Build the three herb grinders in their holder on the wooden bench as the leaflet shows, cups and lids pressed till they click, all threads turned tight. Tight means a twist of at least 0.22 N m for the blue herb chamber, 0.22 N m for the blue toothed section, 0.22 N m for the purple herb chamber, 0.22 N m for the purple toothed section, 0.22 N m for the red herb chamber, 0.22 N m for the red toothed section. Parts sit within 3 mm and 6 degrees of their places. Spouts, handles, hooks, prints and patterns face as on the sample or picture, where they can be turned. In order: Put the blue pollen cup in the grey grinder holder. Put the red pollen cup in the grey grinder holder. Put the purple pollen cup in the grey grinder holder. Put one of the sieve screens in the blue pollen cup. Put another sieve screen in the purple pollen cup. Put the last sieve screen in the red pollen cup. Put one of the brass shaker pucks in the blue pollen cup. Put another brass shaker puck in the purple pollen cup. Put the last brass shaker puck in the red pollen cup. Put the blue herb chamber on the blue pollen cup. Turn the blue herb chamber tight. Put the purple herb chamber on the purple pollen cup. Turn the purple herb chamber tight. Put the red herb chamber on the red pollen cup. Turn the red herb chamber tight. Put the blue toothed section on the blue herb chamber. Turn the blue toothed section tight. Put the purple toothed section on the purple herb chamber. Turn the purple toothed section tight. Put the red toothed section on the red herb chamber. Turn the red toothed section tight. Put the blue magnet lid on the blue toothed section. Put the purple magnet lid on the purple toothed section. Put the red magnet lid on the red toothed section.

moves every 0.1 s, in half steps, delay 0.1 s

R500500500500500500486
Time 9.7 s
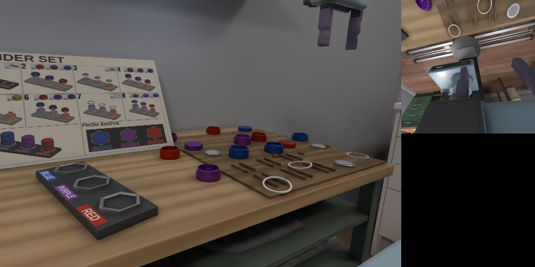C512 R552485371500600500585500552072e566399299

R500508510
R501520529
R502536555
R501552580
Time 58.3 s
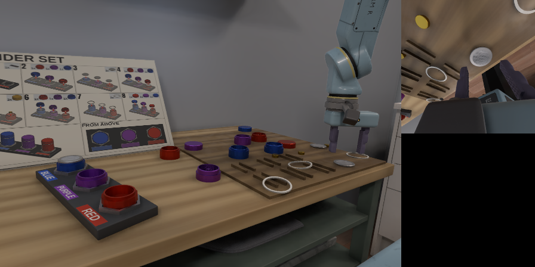C512 R580540404500600500600500495053e580418367

R502524500
R502520500
R502518500
R502518500
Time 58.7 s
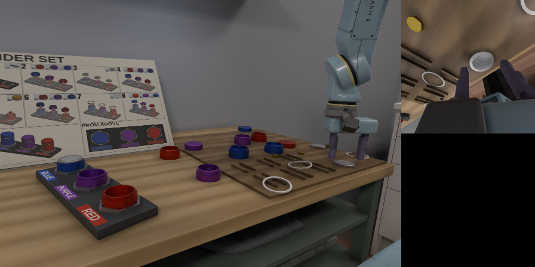C512 R580545405500600500600500495053e580421371

hold
R500502498500500500488
R500500498
R502500500
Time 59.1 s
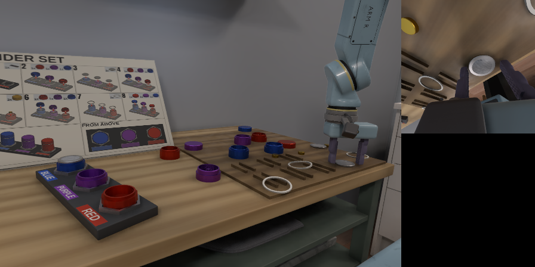C512 R580547404500600500600500495053e580422372

hold
R500500500500500500496
hold
hold
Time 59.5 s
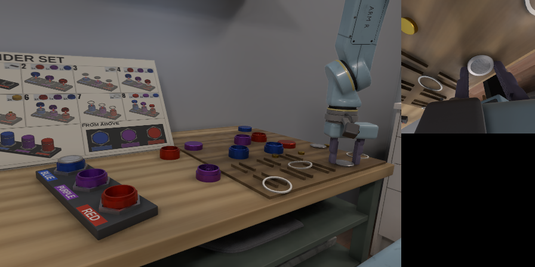C512 R581547404500600500600500495043e580422372

hold
hold
R498478500
R489458496
R452458485
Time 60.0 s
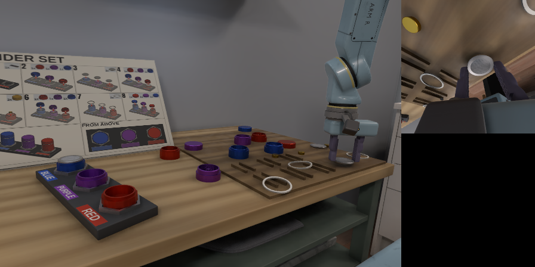C512 R580544404500600500600500495043e580421371

R411470475500502500500
R386482466500504498500
R383492463
R381496463500502500500
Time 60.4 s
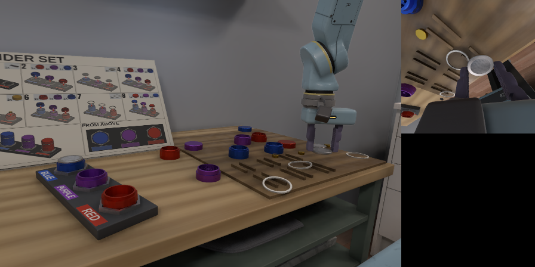C512 R561538398501600500600499493043e569416361

R379496462500504502500
R381496463
R379496464500504500500
R381496465
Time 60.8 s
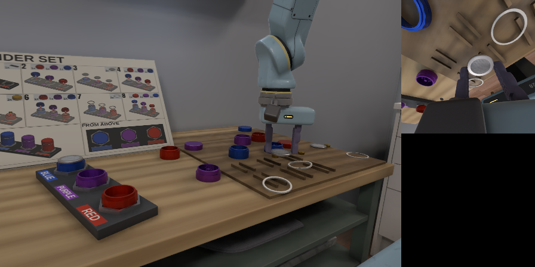C512 R535538390500600500600500491043e554417352

R381496463500502500500
R381498463500504502500
R379496462
R381496465500502500500
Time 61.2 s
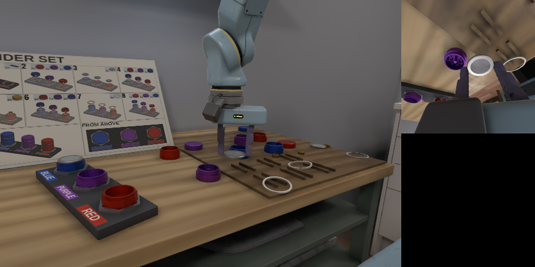C512 R509537381500600500599500488043e540421343

R379496464498504500500
R379498462
R383496463500502502500
R381496463500504502500
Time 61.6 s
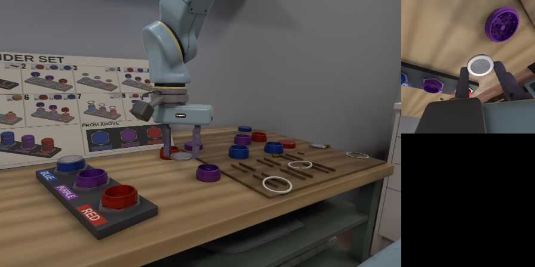C512 R483536373501600500599499486043e527428335

R383496465
R386498466500502500500
R390498466500502500500
R416498473500502502500
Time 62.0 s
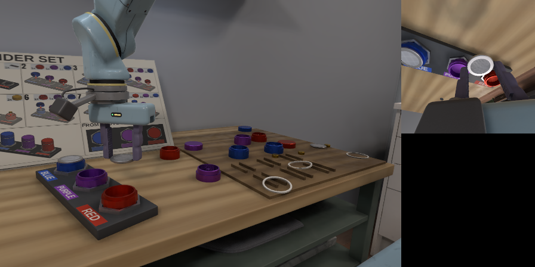C512 R458534364501600500599499483043e515438329

R442498483500502502500
R473498493
hold
hold
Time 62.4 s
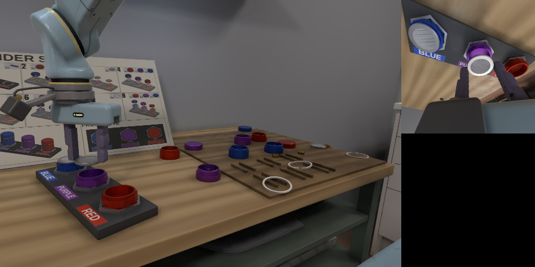C512 R447534361500600500598500482043e509446327

hold
R502514500
R504526501502500500500
R502528500
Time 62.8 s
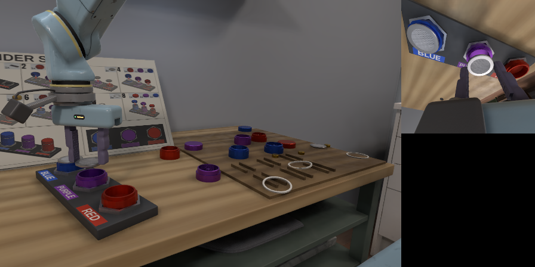C512 R447536361500600500598500482043e509446327

R502520500
hold
R500502500500500500510
R498500500
